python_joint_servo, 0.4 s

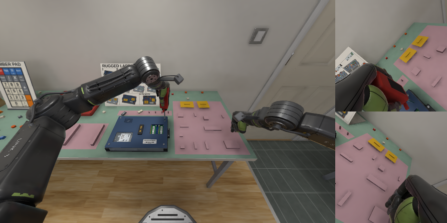R joints 86 79 -85 129 -119 69 -124, 431 -304 909, -1 1 -100, 100 -1 -1, 0, tips 21 44 80, 17 46 124, 6 43 75, -10 41 66, -23 39 59. L joints 88 22 -74 92 60 -81 50, 558 15 983, 1 -2 -100, -95 30 -1, 36, tips 16 -21 124, 21 -73 125, 4 -71 126, -13 -65 121, -28 -68 109. Torso joints 344. Base. Head 0 42. Camera 106 -2 1319, 74 0 -67, 0 -100 0
right.servo_j([1.505, 1.379, -1.484, 2.243, -2.080, 1.197, -2.172])
right.gripper.move(0.000)
right.move_thumb(0.021, 0.044, 0.080)
right.move_index(0.017, 0.046, 0.124)
right.move_middle(0.006, 0.043, 0.075)
right.move_ring(-0.010, 0.041, 0.066)
right.move_little(-0.023, 0.039, 0.059)
left.servo_j([1.540, 0.390, -1.284, 1.607, 1.050, -1.410, 0.877])
left.gripper.move(0.036)
left.move_thumb(0.016, -0.021, 0.124)
left.move_index(0.021, -0.073, 0.125)
left.move_middle(0.004, -0.071, 0.126)
left.move_ring(-0.013, -0.065, 0.121)
left.move_little(-0.028, -0.068, 0.109)
torso.move(0.344)
base.move(0.000, 0.000, 0.000)
head.move(0.000, 0.734)

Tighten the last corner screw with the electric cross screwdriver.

right.servo_j([1.506, 1.381, -1.484, 2.247, -2.080, 1.198, -2.171])
right.move_thumb(0.021, 0.044, 0.081)
right.move_index(0.017, 0.048, 0.125)
right.move_middle(0.006, 0.044, 0.075)
right.move_ring(-0.010, 0.040, 0.067)
right.move_little(-0.022, 0.038, 0.060)
left.servo_j([1.538, 0.344, -1.269, 1.429, 1.074, -1.327, 0.715])
left.gripper.move(0.020)
left.move_thumb(0.018, -0.061, 0.108)
left.move_index(0.020, -0.051, 0.119)
left.move_middle(0.004, -0.056, 0.120)
left.move_ring(-0.012, -0.061, 0.120)
